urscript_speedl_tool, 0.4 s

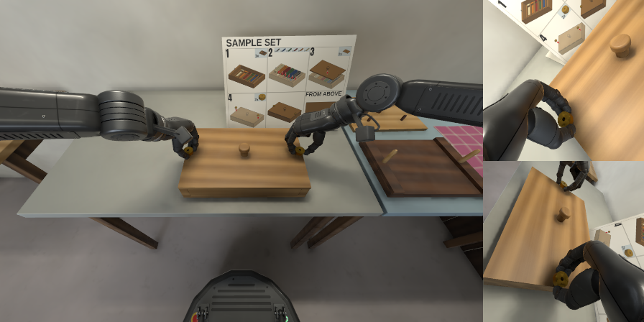R 171 395 338, 1 100 -1, -94 1 34, 20, tips 14 29 124, 23 64 126, 7 63 125, -10 41 57, -22 41 52. L -153 395 336, 0 100 0, -35 0 -94, 19, tips 17 -29 124, 24 -62 125, 6 -64 125, -10 -41 57, -21 -40 52. Base. Head 0 43. Camera 471, 0 80 60, 100 0 0

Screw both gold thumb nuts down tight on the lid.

speedl(in_tool([0.000, -0.001, 0.001, 0.00, 0.02, 1.10]), a=5) # right
rq_move(241) # right
set_thumb([0.000, 0.000, 0.000]) # right
set_index([0.000, 0.000, 0.000]) # right
set_middle([0.000, 0.000, 0.000]) # right
set_ring([0.000, 0.003, -0.002]) # right
set_little([-0.001, 0.003, -0.003]) # right
speedl(in_tool([0.001, -0.001, -0.001, 0.00, 0.00, 1.09]), a=5) # left
rq_move(245) # left
set_thumb([-0.003, 0.000, 0.002]) # left
set_index([0.000, 0.000, 0.000]) # left
set_middle([0.000, 0.000, 0.000]) # left
set_ring([0.000, -0.002, -0.004]) # left
set_little([0.000, 0.000, 0.000]) # left
set_base([0.000, 0.000, 0.000])
set_head([0.00, 0.00])
